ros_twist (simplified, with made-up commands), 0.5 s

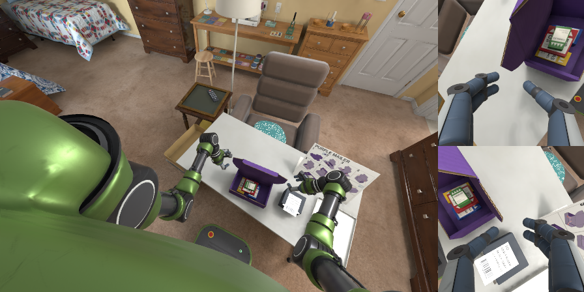R 559 -208 924, 38 37 -85, 85 -49 17, 40, tips 0 -29 146, 12 28 147, -12 28 147. L 530 181 912, 46 -32 -83, -87 -33 -36, 40, tips 0 29 146, 12 -28 147, -12 -28 146. Base. Camera 97 30 1784, 48 24 -84, 44 -90 0

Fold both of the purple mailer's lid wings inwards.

right_twist: {linear: {x: 0.000, y: 0.001, z: 0.000}, angular: {x: 0.00, y: 0.00, z: 0.00}}
right_gripper: {position: 0.040}
right_thumb: {thumb_x: 0.000, thumb_y: 0.000, thumb_z: 0.000}
right_index: {index_x: 0.000, index_y: 0.000, index_z: 0.000}
right_middle: {middle_x: 0.000, middle_y: 0.000, middle_z: 0.000}
left_twist: {linear: {x: 0.030, y: 0.001, z: 0.013}, angular: {x: -0.11, y: 0.17, z: 0.09}}
left_gripper: {position: 0.040}
left_thumb: {thumb_x: 0.000, thumb_y: 0.000, thumb_z: 0.000}
left_index: {index_x: 0.000, index_y: 0.000, index_z: 0.000}
left_middle: {middle_x: 0.000, middle_y: 0.000, middle_z: 0.000}
cmd_vel: {linear: {x: 0.000, y: 0.000}, angular: {z: 0.000}}
